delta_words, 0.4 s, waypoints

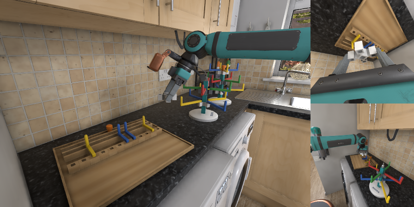R 48 162 592, -50 86 -4, 6 -1 -100, 77. Base. Camera 363, -1 31 95, 100 2 0

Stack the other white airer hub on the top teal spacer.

R right 110 up 59 away 111 ccw 7 close 10 B500500500
